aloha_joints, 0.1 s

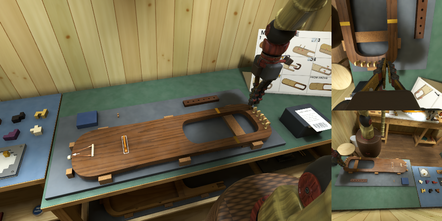R joints 20 8 34 100 0 38 -114, 501 -174 108, 0 0 -100, 100 6 0, 4. Torso joints 257. Camera -37 298 622, 72 -14 -68, -19 -98 0
[0.354, 0.136, 0.600, 1.743, -0.003, 0.660, -1.981, 0.03, 0.257]

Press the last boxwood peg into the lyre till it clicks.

[0.354, 0.146, 0.609, 1.741, -0.003, 0.643, -1.981, 0.00, 0.257]
